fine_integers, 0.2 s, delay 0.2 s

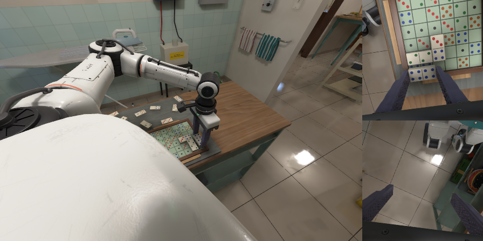R 322 -188 271, 0 0 -100, 0 100 0, 128. L 412 268 60, 0 0 -100, 30 95 0, 58. Base. Head 49 46. Camera 123 60 529, 46 52 -72, 75 -66 0
32173,-18827,27080,-1,31393,-20,12800,41200,26820,6031,-4723,-31021,-57,5839,0,0,0,8498,8035

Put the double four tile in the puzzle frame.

32154,-18815,27084,2,31398,-4,12800,41240,26778,5760,-4741,-31061,-18,5438,-23,9,3,8474,8035
